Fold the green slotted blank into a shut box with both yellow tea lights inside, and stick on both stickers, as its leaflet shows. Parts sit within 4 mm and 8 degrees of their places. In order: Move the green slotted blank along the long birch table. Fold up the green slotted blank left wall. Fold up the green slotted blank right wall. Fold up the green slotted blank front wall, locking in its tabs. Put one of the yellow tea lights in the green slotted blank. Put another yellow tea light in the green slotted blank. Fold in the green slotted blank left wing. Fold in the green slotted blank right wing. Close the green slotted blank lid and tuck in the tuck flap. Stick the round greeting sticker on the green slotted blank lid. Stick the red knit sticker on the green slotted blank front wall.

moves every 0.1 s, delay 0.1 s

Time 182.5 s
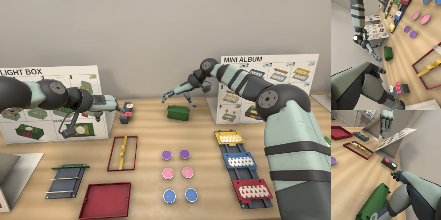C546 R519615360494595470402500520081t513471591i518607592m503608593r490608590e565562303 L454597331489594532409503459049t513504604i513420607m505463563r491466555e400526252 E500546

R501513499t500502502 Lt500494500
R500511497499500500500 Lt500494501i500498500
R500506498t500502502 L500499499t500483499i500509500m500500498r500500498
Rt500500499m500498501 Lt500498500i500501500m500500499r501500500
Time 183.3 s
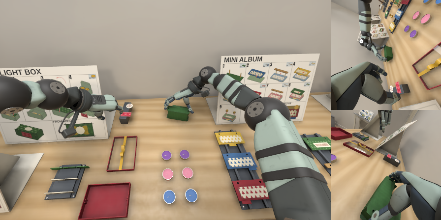C546 R519621360493594466402500521081t513477596i518602596m503602597r490604593e564566304 L454597331489594532409503459036t513494604i513427605m505463562r492466556e400526251 E500546

Rt500501502i500496503m500494505r500494504
Rt500505504i500493505m500491506r500492505
Rt500509505i500490506m500489506r500490506
Rt500509505i500489506m500488504r500489505
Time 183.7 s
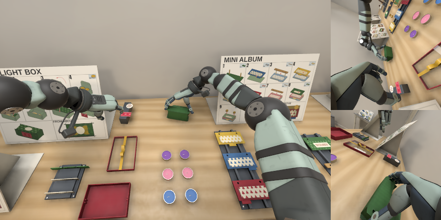C546 R519621360493594467402500521081t513479598i518598599m503596602r490597598e564566304 L454597331489594532409503459037t513495604i513426605m505463562r492466556e400526251 E500546

Rt500499500i500498501m500496501r500491503
Rt499501500i499497501m500501499r500501500
Rt499507502i499496501m500502499r500502500
hold
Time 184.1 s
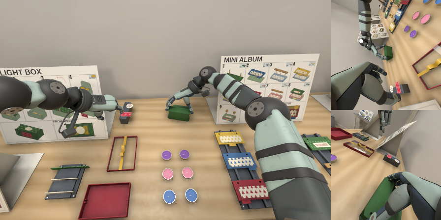C546 R519621360493594467402500521081t513479598i518596601m503592603r490591601e564566304 L454597331489594532409503459037t513495604i513426605m505463562r492466556e400526251 E500546

Rt499509503i500494502m500497501r500499500
Rt499506502i500493503r500497501
R500500498501500500500m500496502
R499500497504500499500i499491504r500498501
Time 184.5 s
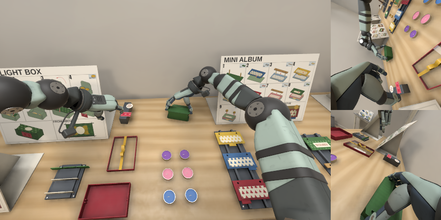C546 R519621360493594467402500521081t514483599i518597600m503593603r490592601e564566304 L454597331489594532409503459037t513495604i513426605m505463562r492466556e400526251 E500546

R499501494508500498500
R497502488514499497500
R496503484519498496500t498505502i499492503
R496503480523498495500
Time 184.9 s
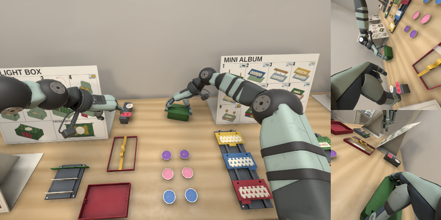C546 R518621358496598481402500520081t514482599i518597600m503593604r490591602e562550299 L454597331489594532409503459037t513495604i513426605m505463562r492466556e400526251 E500546

R496504479525498495500
R496505478527497494500
R497506477528497494500e472465473
R497507476528497495500
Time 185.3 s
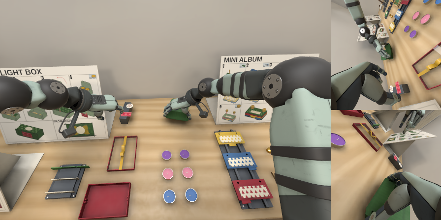C546 R516622351503598518401500517081t513482600i517596601m503593604r490591602e550530288 L454597331489594532409503459037t513495604i513426605m505463562r492466556e400526252 E500546

R497507476528497495500t497504501i501493503r500498501
R498509477527497495500
R497511479525497496500
R498512482520497498500e499505505
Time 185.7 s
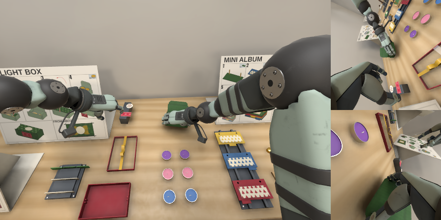C546 R515625343507584554401500513081t512482600i519595601m503593604r490590602e542525282 L454597331489594532409503459037t513495604i513426605m505463562r492466556e400526252 E500546

R499511485514498499500e511508510
R500507491507499500500t500504501i499499500m502494501r499498501e511506508
Re504503504
hold
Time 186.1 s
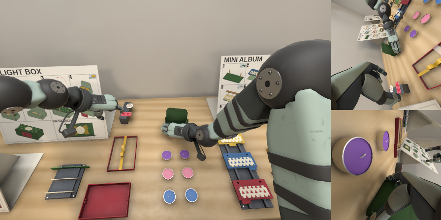C546 R514629339507573568401500510081t512483600i519592603m503594604r490590602e545527285 L454596331489594532409503459037t513495604i513426605m505463562r492466556e400526252 E500546

Ri498499500m501495501r500498500
hold
hold
Rt500503501i499499500m501496501
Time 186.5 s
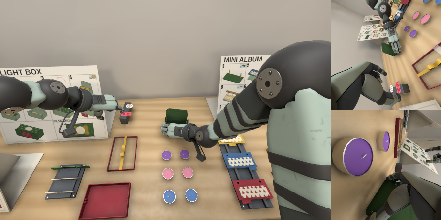C546 R514629339507573568401500510081t513483600i518592602m503594604r489589602e545528285 L454597331489594532409503459037t513495604i513426605m505463562r492466556e400526252 E500546

Rt500501500i500499500m500498500r500500501
Rt500499500i501500500m500501500r500501500
Ri500501500
Rt499499499i500502499m500501499r500501499
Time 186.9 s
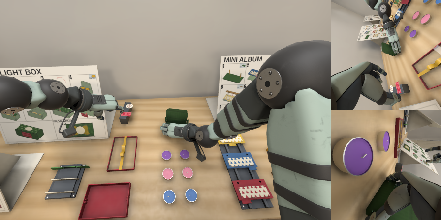C546 R514629339507573568401500510081t514482599i519592602m502595603r489590602e545528285 L454597331489594532409503459037t513495604i513426605m505463562r492466556e400526252 E500546

Rt498499499r500501499
Rt500497498i500504498m501503498r500503498
Rt503493495i499509494m501507494r500507496
Rt499491494i499511493m501510492r500511493
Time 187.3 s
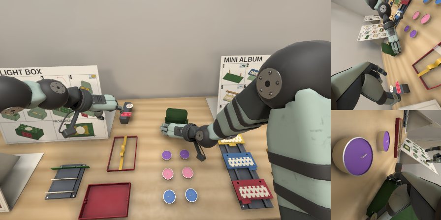C546 R514629339507573568401500510081t513480598i519595600m503597602r489592601e545528285 L454597331489594532409503459037t513495604i513426605m505463562r492466556e400526252 E500546

Rt499492494i499510493m500509493r500514491
Rt498496496m500506495
Rr500507495
R501498498
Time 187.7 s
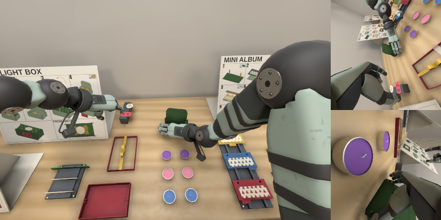C546 R514629339507573568401500510081t512471591i518606593m503607594r489606592e545527285 L454597331489594532409503459037t513495604i513426605m505463562r492466556e400526252 E500546

R500492490
R499485482
R500481478
R503478479499501500500
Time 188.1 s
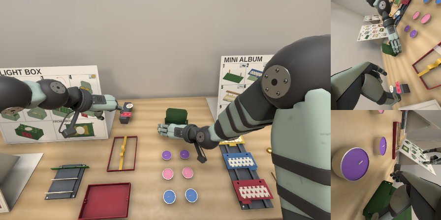C546 R513625334507573568401500510081t512471591i518607593m503608593r489608590e545522279 L454597331489594532409503459037t513495604i513426605m505463562r492466556e400526252 E500546

R514471484494506502500
R526465490488510504500
R535461494484513506500
R538461496482514506500
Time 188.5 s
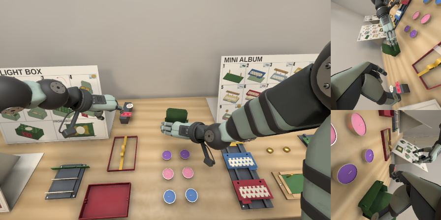C546 R520613328510581558402498520081t512471591i518607593m503608593r489608590e550511264 L454597331489594532409503459037t513495604i513426605m505463562r492466556e400526252 E500546

R537463497483514506500
R533468498485512505500
R523478499490508504500
R513487499494505502500e502498493
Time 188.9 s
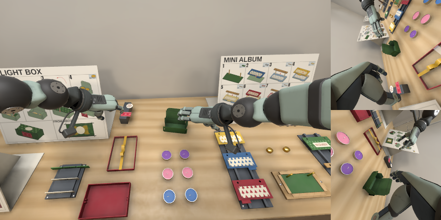C546 R534598326511593536408496538081t512471591i518607593m503608593r489608590e558507252 L454597331489594532409503459037t513495604i513426605m505463562r492466556e400526252 E500546

hold
R501498499
hold
hold
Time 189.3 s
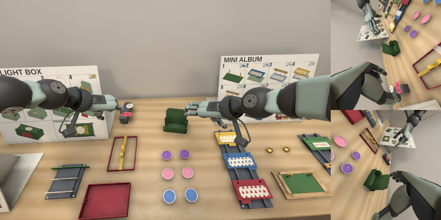C546 R536596326511594532409497541081t512471591i518607593m503608593r489608590e558506251 L454597331489594532409503459037t513495604i513426605m505463562r492466556e400526252 E500546

hold
Rt500502502i499498502m500494503r500498501
Rt501506506i498493506m500470505r500479507
Rt501512509i496486509m501440490r501445500
Rt498516510i496484509m502439474r502432478
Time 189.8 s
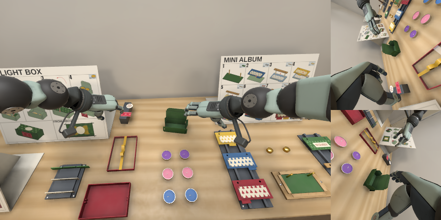C546 R536596326511594533409497541081t513475595i516603596m503591598r489597595e558506251 L454597331489594532409503459037t513495604i513426605m505463562r492466556e400526252 E500546

Rt500513507m502459468r502447462
Rt501508504
Rt501503501
Rm500498495r501499494
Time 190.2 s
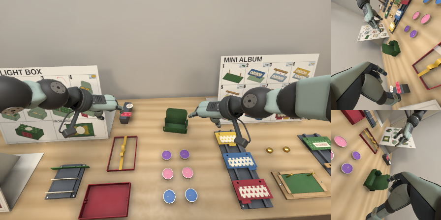C546 R536596326511594533409497541063t513489603i513589603m505538567r491534562e558506251 L454597331489594532409503459037t513495604i513426605m505463562r492466556e400526252 E500546

Rm500499496r500500495
Rr500500496
hold
hold
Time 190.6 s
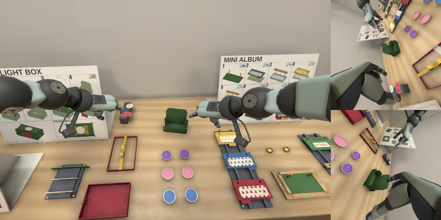C546 R536596326511594533409497541061t513489603i513589604m505537563r491534556e558506251 L454597331489594532409503459037t513495604i513426605m505463562r492466556e400526252 E500546

hold
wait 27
R500490503500503500500t500505502i500491502e461502502 L505489501500498500500
R500479507500506500500t500509502i500489502e438505500 L509478503500495500500
R498473507500506500500t500511501e441509499 L510472503500493500500e509492499
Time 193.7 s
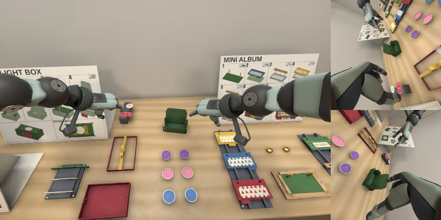C546 R536592328513594532411497545054t513493604i513582605m505537563r491534555e544507251 L456592332488594532410503456037t513495604i513426605m505463562r492466556e402524251 E500546

R498474506500506501500t500510500i500494500e460509499 L512469504500493500500e506496502
R499482504i500495500e477506500 L516461506500491500500e508496506
R501493502500502500500t500504499i500496500 L516461506500490500500e510495507
Rt500497499i500497500 L511476502e507497504
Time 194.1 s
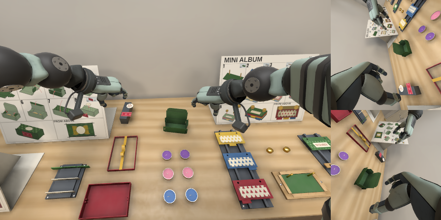C546 R536585330515594531413497550040t513503605i513575605m505537563r491534555e533510250 L461578335484594530417503445037t513495604i513426605m505463562r492466556e406521253 E500546

Rt500506501i500487500m500500498r500500499
Rt500501500i500499500m500499500r501500500 L500499499
Rt500505500i500495500
Rt500500499i500506500m500500501r500500501
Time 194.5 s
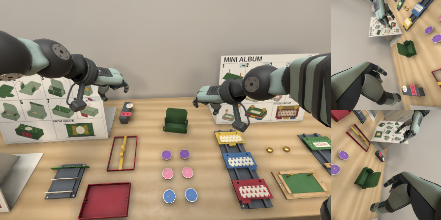C546 R536585330515594531413497550035t513505605i513570606m505536562r492534555e533510250 L462576335483594530417503444037t513495604i513426605m505463562r492466556e406521253 E500546

R501500500
R501502503500500499500e507498503
R501505506499499497500e512497504
R501506509499499496500e516497505
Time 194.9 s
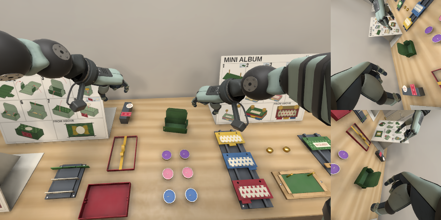C546 R536586331516594531413499549037t513505605i513573606m505537562r492534556e535509251 L462576335483594530417503444037t513495604i513426605m505463562r492466556e406521253 E500546

R500506511499499495500e518497506
R498504514500500495500e522496506
R496501516501500495500e526497507
R494496517502500495500e529498507
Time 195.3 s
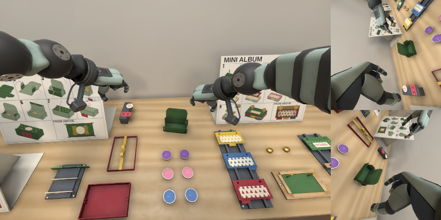C546 R535588337523593530413506549037t513505605i513573606m505537562r492534556e544508253 L462576335483594530417503444037t513495604i513426605m505463562r492466556e406521253 E500546

R493490517502501496500e531499506
R492484516502503497500e532500506
R493478514503504498500e533502506
R495471511503505499500e534503505
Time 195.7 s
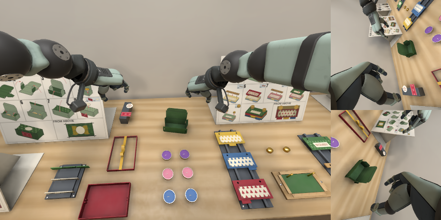C546 R532582345528591532415508552037t513505605i513573606m505537562r492534556e558507255 L462576335483594530417503444037t513495604i513426605m505463562r492466556e406521253 E500546

R498467508503507501500e533504504
R502465504502508503500e532506503
R505465500501508505500e530507502
R508466497501508505500e527507502
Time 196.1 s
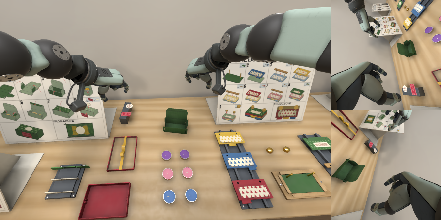C546 R532568347527591531420503561037t513505605i513573606m505537562r492534556e571510256 L462576335483594530417503444037t513495604i513426605m505463562r492466556e406521253 E500546

R510469495500508505500e523507501
R510474493499507505500e519506501
R509480493499505505500e515506501
R507485494499504504500e511504501
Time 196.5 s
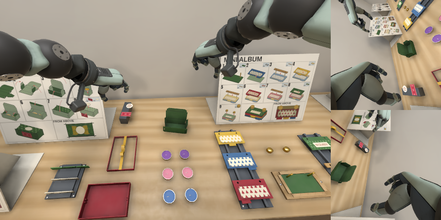C546 R535557345523593528427498568037t513505605i513573606m505537562r492534556e580512256 L462576335483594530417503444037t513495604i513426605m505463562r492466556e406521253 E500546

R505491495499503502500e506503501
hold
R501499499
hold
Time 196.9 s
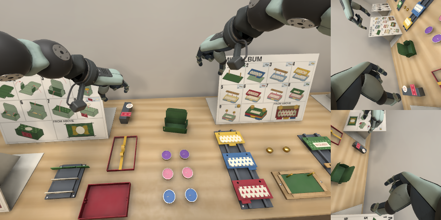C546 R536555344522594526428497570037t513505605i513573606m505537562r492534556e582513256 L462576335483594530417503444037t513495604i513426605m505463562r492466556e406521253 E500546

hold
L505479508501495500500e508497508
R500499498 L510460516501490500500e518493515
L513454518500489500500e527488514
L512460515500491500500e529486509
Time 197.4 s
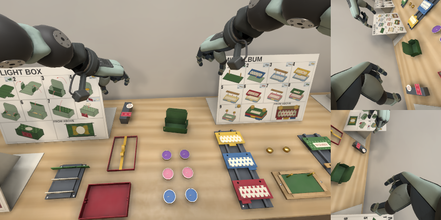C546 R536555344522594526428497570037t513505605i513573606m505537562r492534556e582513256 L464566340481594529423504437037t513495604i513426605m505463562r492466556e413518257 E500546

L508471510500493500500
L504483505
L501493501
hold
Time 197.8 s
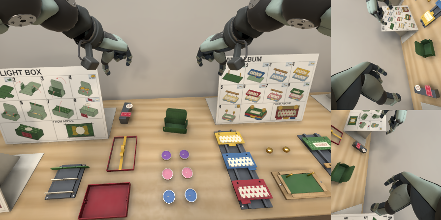C546 R536555344522594527428497570037t513505605i513573606m505537562r492534556e582513256 L466556344478594527428503430037t513495604i513426605m505463562r492466556e419515258 E500546

hold
hold
hold
B499502500
B497507499
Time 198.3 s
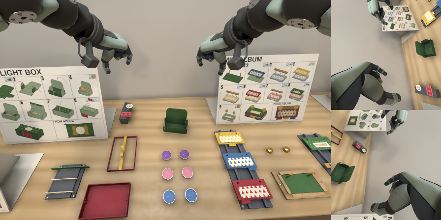C546 R536555344522594526428497570037t513505605i513573606m505537562r492534556e582513255 L466555344478594527428503431037t513495604i513426605m505463562r492466556e419515258 E500546

B495512498
R497499498501500500500 B494517498
B492522498
R498499499 B490527497
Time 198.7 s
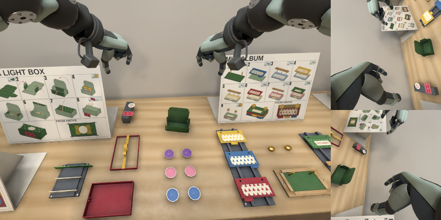C546 R536556344522594527428496570037t513505605i513573606m505537562r492534556e580513255 L466555344478594527428503431037t513495604i513426605m505463562r492466556e417515257 E500546

B488532496
B487536496
B485540495
B484544495
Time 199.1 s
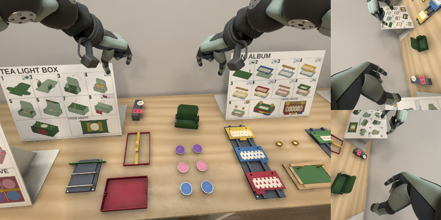C546 R536555344522594527428496570037t513505605i513573606m505537562r492534556e580513254 L466555344478594527428503431037t513495604i513426605m505463562r492466556e416515257 E500546

B482548494
B481552494
B479556493
B479559493
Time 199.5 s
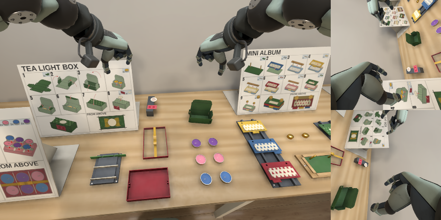C546 R536555344522594527428496570037t513505605i513573606m505537562r492534556e579513254 L466555344478594527428503431037t513495604i513426605m505463562r492466556e415515257 E500546

B478561493
B477564492
B475566492
B474568492
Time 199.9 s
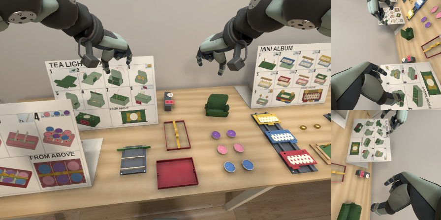C546 R536556344522594527428496570037t513505605i513573606m505537562r492534556e578513254 L466555344478594527428503431037t513495604i513426605m505463562r492466556e415515257 E500546

B474570492
B474572491
B474572491
B473572492
